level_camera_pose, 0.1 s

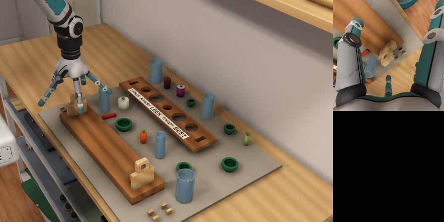R -281 758 1146, -3 100 0, -41 -2 91, 158, tips 0 -90 147, 113 -37 129, 52 72 147, -52 72 146, -113 -37 129. Base. Camera 1729, 2 58 82, 100 -4 0
R430689536497600500459498591158t500500500i500500500m500500500r500500500l500500500 B500500500

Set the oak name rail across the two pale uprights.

R434684537497600500464499593150t500510500i499500500m497497500r503496500
